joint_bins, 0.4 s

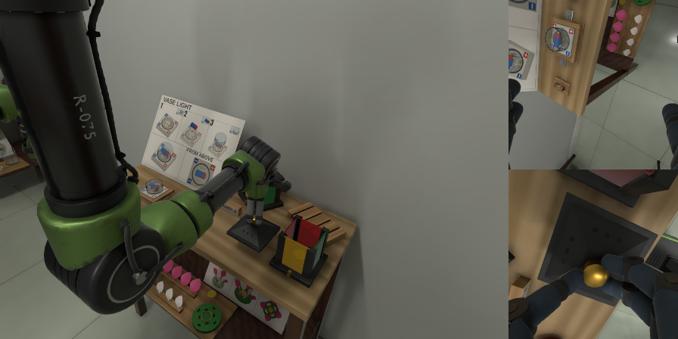R joints 3 -8 101 20 -58 147, 474 -211 937, 0 0 -100, -91 -41 0, 14, tips 0 -16 144, 12 16 146, -12 14 145. L joints 3 -35 136 0 -111 0, 291 234 1028, 50 3 -86, -86 -6 -50, 126, tips 0 75 145, 12 -74 147, -12 -74 147. Torso joints 816. Camera -63 -474 1457, 76 39 -52, 48 -87 6

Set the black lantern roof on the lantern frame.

150 139 165 134 76 125 0 128 130 127 128 126 127 128 125 127 128 128 128 128 128 128 255 128 128 128 128 128 128 128 128 128 128
